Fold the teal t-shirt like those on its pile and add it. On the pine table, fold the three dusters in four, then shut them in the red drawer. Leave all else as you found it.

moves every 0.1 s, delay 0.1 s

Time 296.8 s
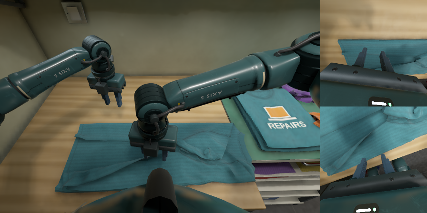C546 R495607305501600499598499482041e567536314 L457605357500600500597500477038e407559303 E500546

R468495501501504500500 L504499503
R480497500500502500500 L503499502
R491499500500501501500
hold
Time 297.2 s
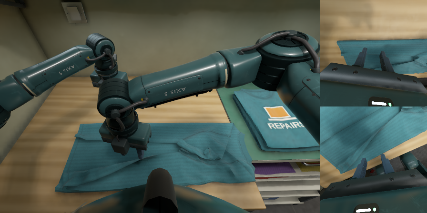C546 R481605306501600499597499476041e553536314 L460605359500600499597500475038e409558304 E500546

hold
hold
B501501505
B503504519
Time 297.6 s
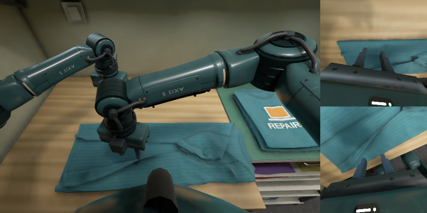C546 R480605306500600500597500475041e553536314 L460605359500600499597500475038e409558304 E500546

B507507536
B510510550
B511512557
B510511555
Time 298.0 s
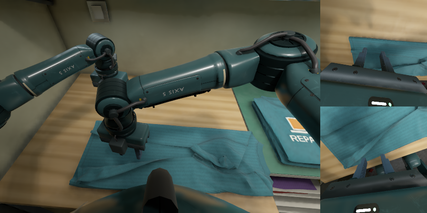C546 R480605306500600500597500475041e556536312 L459605359500600499597500475038e412558306 E500546

B508509544
B505505528
hold
hold
